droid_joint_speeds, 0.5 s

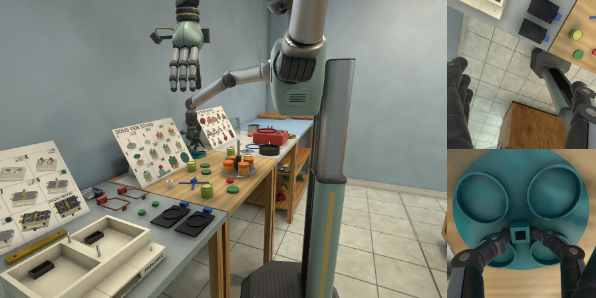R joints 86 39 -126 57 -54 17 -136, 614 -425 28, 1 1 -100, -33 -94 -1, 19, tips 0 -20 145, 23 102 130, 0 16 146, -23 102 130. L joints 8 136 6 120 -75 47 -145, 367 423 461, 0 0 -100, 0 -100 0, 126, tips 0 76 145, 23 -74 147, 0 -74 147, -23 -74 147. Torso joints 863. Base. Camera 192 1063 466, 14 -95 -27, -99 -14 -2

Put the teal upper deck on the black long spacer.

[0.18, 0.14, 0.02, 0.27, -0.12, -0.08, 0.02, 0.99, 0.000, 0.020, -0.010, 0.000, -0.019, 0.015, 0.000, -0.025, -0.015, 0.000, -0.017, 0.011, 0.01, 0.00, 0.00, 0.01, 0.00, 0.00, 0.00, 0.00, 0.000, 0.000, 0.000, 0.000, 0.000, 0.000, 0.000, 0.000, 0.000, 0.000, 0.000, 0.000, 0.000, 0.000, 0.000, 0.000]
